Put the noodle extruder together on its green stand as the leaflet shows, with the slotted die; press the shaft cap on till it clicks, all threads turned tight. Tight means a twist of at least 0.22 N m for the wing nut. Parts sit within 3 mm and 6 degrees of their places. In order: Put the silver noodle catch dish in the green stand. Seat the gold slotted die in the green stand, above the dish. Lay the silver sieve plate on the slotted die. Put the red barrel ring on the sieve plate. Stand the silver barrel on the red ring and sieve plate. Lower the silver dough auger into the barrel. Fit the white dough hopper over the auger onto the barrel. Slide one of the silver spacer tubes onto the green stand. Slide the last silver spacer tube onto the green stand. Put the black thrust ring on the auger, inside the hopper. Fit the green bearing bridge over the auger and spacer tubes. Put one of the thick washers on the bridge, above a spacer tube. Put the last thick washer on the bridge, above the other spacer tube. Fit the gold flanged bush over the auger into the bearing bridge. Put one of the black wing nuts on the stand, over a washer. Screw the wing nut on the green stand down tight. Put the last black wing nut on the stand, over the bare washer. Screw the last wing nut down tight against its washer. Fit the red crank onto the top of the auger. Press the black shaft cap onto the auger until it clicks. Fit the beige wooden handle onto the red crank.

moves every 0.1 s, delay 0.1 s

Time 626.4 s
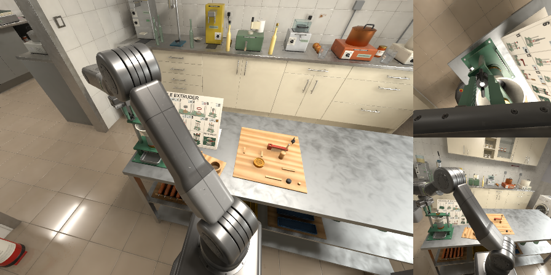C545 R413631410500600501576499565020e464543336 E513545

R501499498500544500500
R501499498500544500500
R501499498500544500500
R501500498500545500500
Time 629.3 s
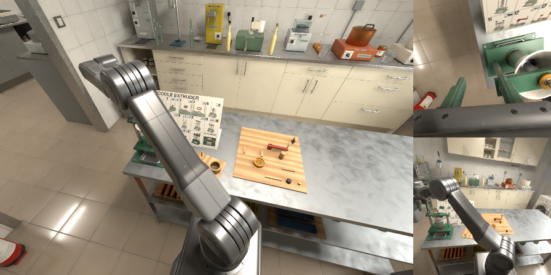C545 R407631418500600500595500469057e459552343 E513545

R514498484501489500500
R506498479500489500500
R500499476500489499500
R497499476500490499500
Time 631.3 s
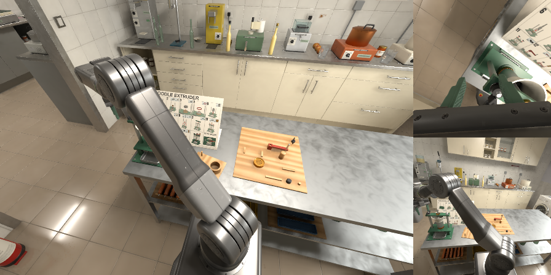C545 R407631412500600500587500549057e460547339 E513545

R515499484500490500500
R509499487500494500500
hold
hold
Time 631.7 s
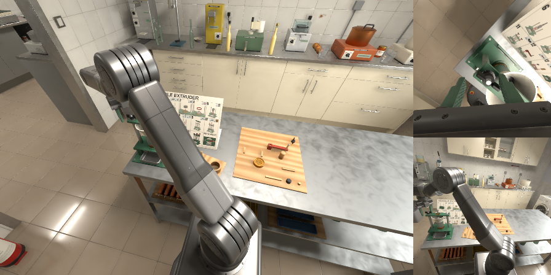C545 R412631407500600500581500559058e463542336 E513545

hold
hold
R505499490500495500500
R508499482500491500500
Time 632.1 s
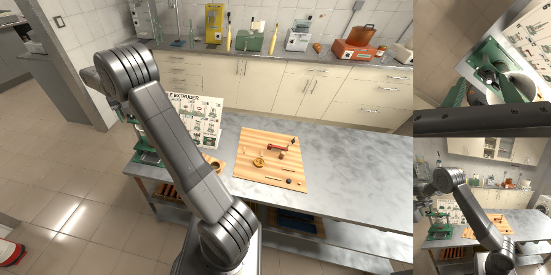C545 R412631407500600500581500559058e464541334 E513545

R504498479500489500500
R497498481500489500500
R491499484500489500500
R488499487500489500500
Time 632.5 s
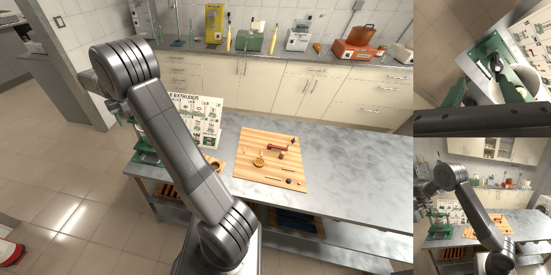C545 R412631399500600500570500572058e464538330 E513545

R487499493500489500500
R486500500500489500500
R486500506500490500500
R488499509500490500500
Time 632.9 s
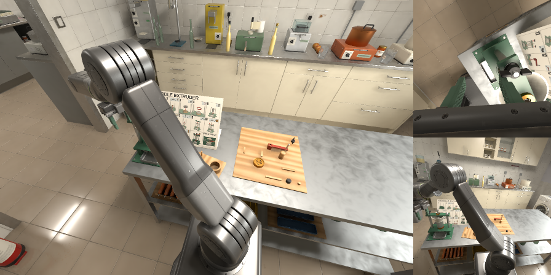C545 R406631398500600500557500582058e460541331 E513545

R492499512500489501500
R498499514500489501500
R505500515500489500500
R510499515500489500500
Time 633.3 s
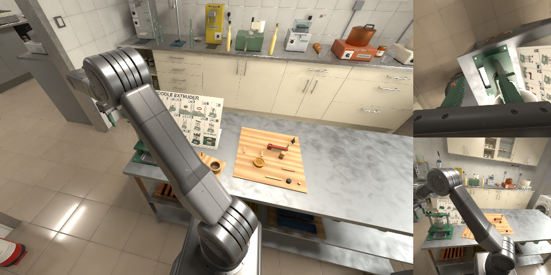C545 R403631403500600500543500590057e459545334 E513545

R515500511500489500500
R520500507501489500500
R522499501501489500500
R523499496500490500500
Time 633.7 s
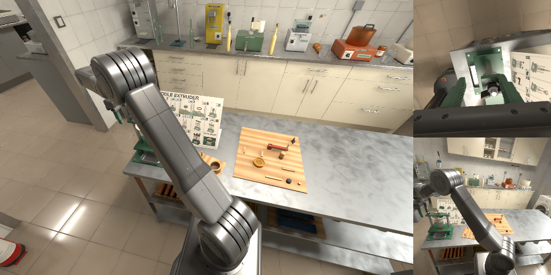C545 R410632407500600500527500596057e463543335 E513545

R523499492500490500500
R521499489500489500500
R515499485500489500500
R508499482500490500500
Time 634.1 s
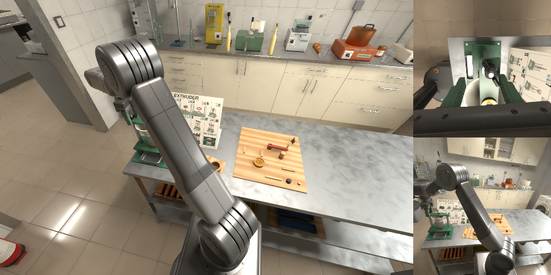C545 R418632404500600500511500599058e468537332 E513545

R502499481500490500500
R498499482500489499500
R492499486500489499500
R487499492500489500500
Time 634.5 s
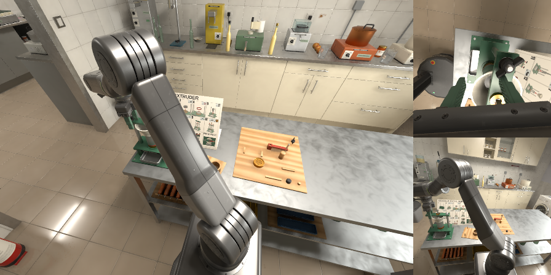C545 R419632397500600500495500600058e468535328 E513545

R485499495500489500500
R485499497500489500500
R486499503500489501500
R489500509500489501500
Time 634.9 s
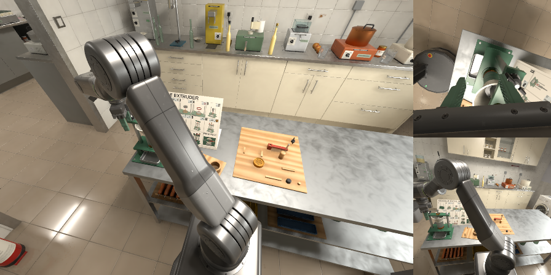C545 R412631396500600500478500598057e465537329 E513545

R494499515500490500500
R499500518500490500500
R505500518500489500500
R512499516500489500500
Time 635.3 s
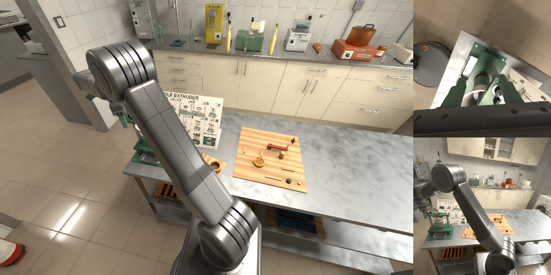C545 R410632402500600500463500593057e463541333 E513545

R517499514500489501500
R517499512501490501500
R507499510501494500500
R495499507500498499460
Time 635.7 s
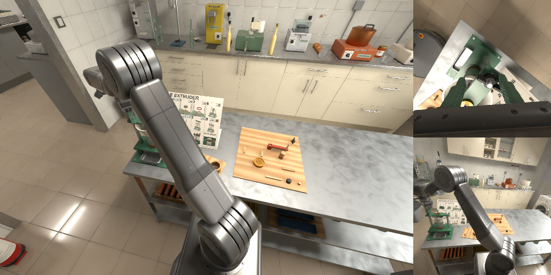C545 R416632408499600500449500586058e465542336 E513545

R492500503500500500460
R497500499501501500460
R501498498501500500460
R501498498500500500472
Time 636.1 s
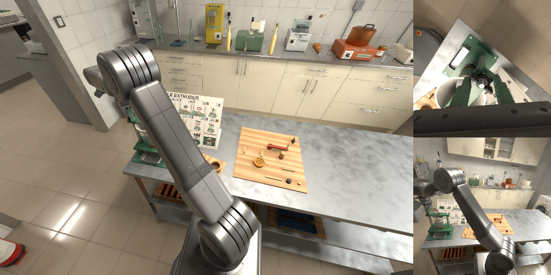C545 R413632410500600500449500586021e463543337 E513545

R501498498
hold
hold
R501498498500503500500
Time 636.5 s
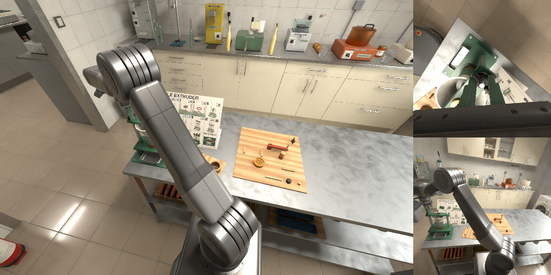C545 R413632409500600500449500586019e463543337 E513545

R501498498500518500500
R501498498500534500500
R501498498500541500500
R501498498500542500500
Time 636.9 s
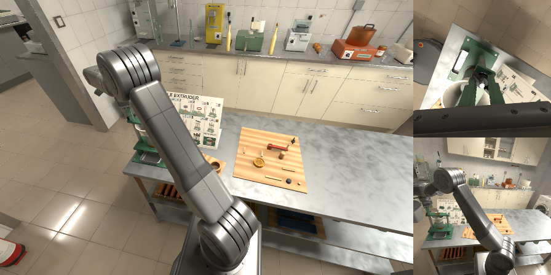C545 R413632409500600500480500598019e463543337 E513545

R501498498500542500500
R501498498500543500500
R501498498500543500500
R501498498500539500500
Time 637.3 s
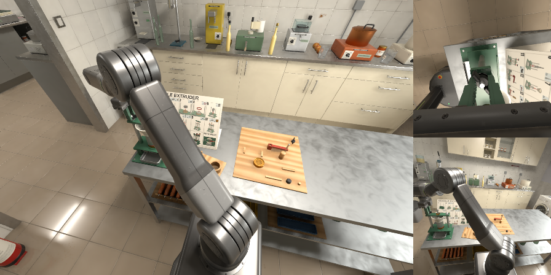C545 R413632409500600500543500590019e463543337 E513545

R501498498500525500500
hold
hold
hold
